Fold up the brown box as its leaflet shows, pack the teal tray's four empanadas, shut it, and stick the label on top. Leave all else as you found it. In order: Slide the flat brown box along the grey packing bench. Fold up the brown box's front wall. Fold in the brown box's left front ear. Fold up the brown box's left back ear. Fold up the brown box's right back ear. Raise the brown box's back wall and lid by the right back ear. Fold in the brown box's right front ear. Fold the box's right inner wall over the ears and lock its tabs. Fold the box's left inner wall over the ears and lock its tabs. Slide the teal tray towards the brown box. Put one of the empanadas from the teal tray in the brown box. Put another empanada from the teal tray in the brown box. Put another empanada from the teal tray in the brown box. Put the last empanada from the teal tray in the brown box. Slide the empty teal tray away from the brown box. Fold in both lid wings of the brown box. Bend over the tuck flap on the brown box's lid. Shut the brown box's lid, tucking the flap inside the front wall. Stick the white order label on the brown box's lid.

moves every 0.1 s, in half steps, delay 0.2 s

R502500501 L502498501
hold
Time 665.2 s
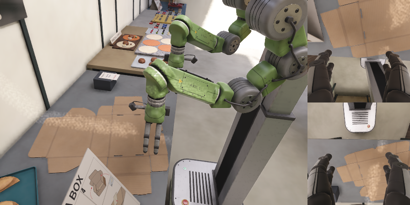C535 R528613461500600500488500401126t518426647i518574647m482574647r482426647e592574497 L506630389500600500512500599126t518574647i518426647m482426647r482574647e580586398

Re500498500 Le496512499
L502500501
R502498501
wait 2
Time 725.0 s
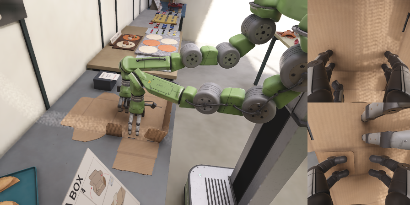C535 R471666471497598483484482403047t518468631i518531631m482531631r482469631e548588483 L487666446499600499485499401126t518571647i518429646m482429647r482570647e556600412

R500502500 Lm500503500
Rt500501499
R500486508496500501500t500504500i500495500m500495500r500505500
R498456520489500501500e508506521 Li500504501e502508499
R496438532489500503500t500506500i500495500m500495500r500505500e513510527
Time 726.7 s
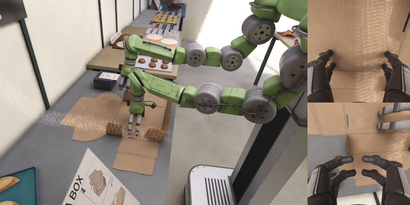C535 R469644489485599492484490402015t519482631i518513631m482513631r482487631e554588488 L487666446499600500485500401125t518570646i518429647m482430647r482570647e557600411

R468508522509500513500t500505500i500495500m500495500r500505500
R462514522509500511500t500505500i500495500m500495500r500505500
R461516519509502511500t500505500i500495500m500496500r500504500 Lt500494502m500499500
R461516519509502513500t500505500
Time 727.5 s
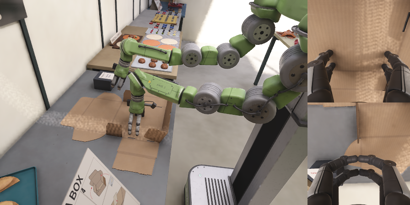C535 R455647498471596504483499401000t519493632i518505632m482506632r482493632e550590489 L487666446499600500485500401125t519570646i518429647m482430647r482570647e556600411

Lm500498500
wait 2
Rm500496498r500504498
R500502500i500497498 Lm500499499r500499500
hold
Lt499495502
hold
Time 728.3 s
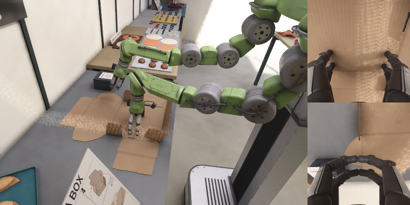C535 R454647499469595505483500401000t519492631i518505631m482506631r482494631e549590489 L487666446499600500485500401125t519570647i518429647m482429647r482570647e556600411

Rt500501499
R501504498m500497498
R503522497r500503498
R504542495m500497497r500503497
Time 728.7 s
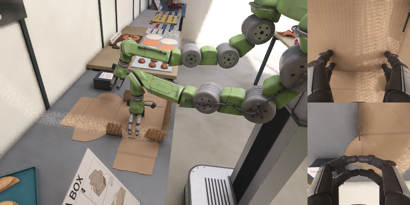C535 R454648499469595505483500401000t519492631i518505631m482506631r482494631e550590489 L487666446500600500485500401125t518570647i518430647m482429646r482570647e556600412

R506550495500498500500
R507542496
R525516495
R540488491i500498498m500498499 Lm500501500
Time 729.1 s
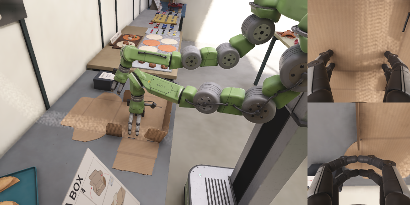C535 R454654498470595505483500401000t519492631i518504631m482506630r482494631e550593489 L487666446500600500485500401125t518570647i518430647m482429646r482570647e556600412

R549466490r500502499
R550460488
R554466487t500507494i500488492m500488492r500512492 Li500505501
R558472488t500514490i500480485m500479484r500521484
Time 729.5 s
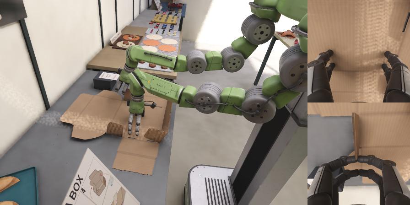C535 R461653497469595505484500401000t519492630i518504630m482506630r482494630e557598488 L487666446500600500485500401125t518571647i518430647m482429646r482571647e556600412

R562478488t500516488i500476480m500475480r500525480
R567490487
R567502485i500477481
R569514488 Lt500494501m500501501
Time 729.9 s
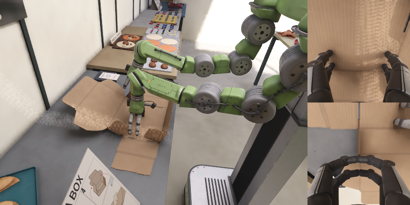C535 R473645494468595505484500401000t519493629i518503629m482505629r482495629e567601487 L488666446500600499484499401126t518571647i518429646m482429646r482571646e556600412

R567524487t500516489r500525481 Li500506502
R564534488m500475481
R555542490 Li500506503
R547546491
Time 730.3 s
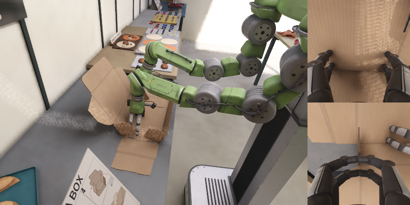C535 R487645492468595505484500401000t519493629i518503629m482505629r482495630e579605486 L488667446499600500484500401126t518571646i518429646m482429646r482570646e556600412

R528536496t500514491i500479484m500478482r500523482 Lt501494502
R509526499t500510494i500485489m500483487r500517487
R498518501i500484489r500518487 Lt501494502
Rt500515490i500478482m500476480r500524480 Li500507502
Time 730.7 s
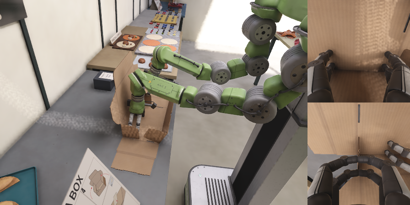C535 R495650490469595505484500401000t519493629i518503629m482505630r482495630e588609485 L488666446499600500484500401126t518571646i518429647m482429647r482570647e556600412

Rr500525480 Lm500502501r500500501
Ri500476482 L505520497t501493501i500506501m500503500r500497500
L505506497t500490501i500509500m500508500r500491500
Rt500515490m500475480 L507488496t500487500i500512500m500512500r500488500
L507472498501500498500t500489500i500513500m500512500r500488500
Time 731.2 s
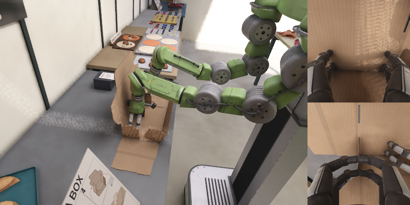C535 R495650490469595505484500401000t519494628i518504628m482505630r482495630e588609485 L488666446499600500484500401125t519570646i518429646m482430647r482570646e556600412

L505458497t500493500i500512500m500512500r500488500
L507454498t500496500i500512500m500512500r500488500
L507456498t500496500i500512500m500512500r500488500
L504456499t500495500i500512497m500512497r500488496
